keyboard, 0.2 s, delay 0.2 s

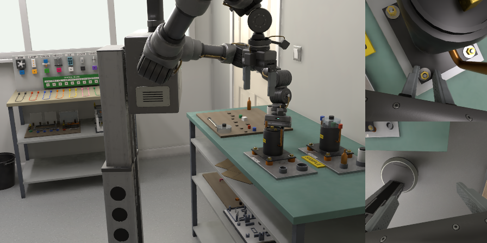R 228 273 1291, 0 100 0, 47 0 -88, 110. L 391 616 1757, -13 94 -31, -92 0 39, 26. Base. Camera 666, -1 28 96, 100 3 0

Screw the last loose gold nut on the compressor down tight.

L> q2 x17
